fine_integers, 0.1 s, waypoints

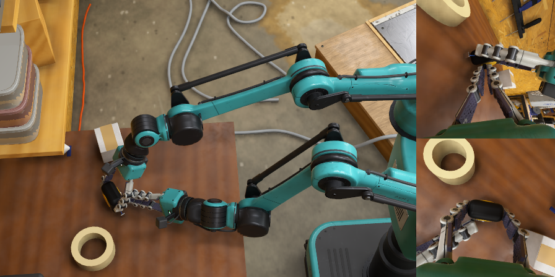R 898 -16 46, 44 23 -87, 45 -89 0, 74. L 845 -8 37, 86 -40 -31, 17 -34 92, 7. Camera 632 862 1728, 0 -53 -85, -100 5 -3
89820,-1598,4571,-28428,-6814,-7568,7429,84485,-829,3716,18003,8649,9177,651

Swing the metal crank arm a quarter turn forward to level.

89821,-1638,4564,-28408,-6820,-7609,6601,84502,-890,3366,18058,8744,9056,0
